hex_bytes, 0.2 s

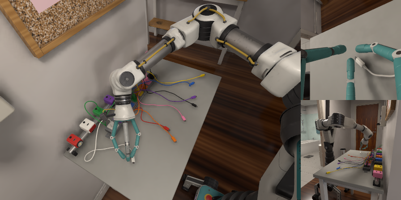R -112 621 219, 4 71 -70, -23 69 69, 20, tips 0 -16 200, 15 8 199, -14 8 199. Base. Camera 681, -3 79 62, 100 4 0

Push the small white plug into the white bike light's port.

76F89986A7BC9436DBE0B800800800800800800800800800800800800
